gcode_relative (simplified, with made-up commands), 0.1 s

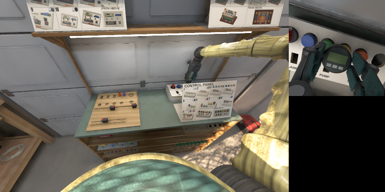R 805 -562 1016, 1 2 -100, -7 -100 -2, 55. Base. Head -10 44. Camera 131 -15 1519, 71 -12 -69, -17 -98 0

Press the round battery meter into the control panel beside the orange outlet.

G91 G1 X-1.9 Y-24.3 Z-2.7 A0.0 B0.0 C0.0 S45.3
